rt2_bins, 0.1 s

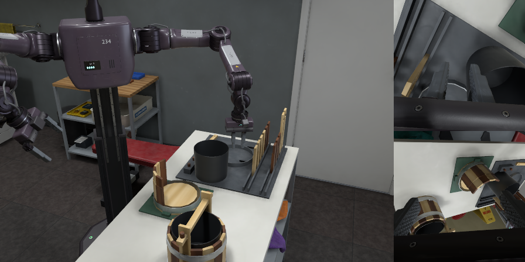R 537 -185 1216, -18 53 -82, -86 32 40, 110. L 408 517 1030, 0 -1 -100, -22 -98 1, 27. Base. Camera 1660 -6 1778, -86 24 -45, 27 96 -1

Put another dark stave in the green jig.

0 128 128 128 128 128 128 0 123 150 128 128 128 116 191 128 128 128
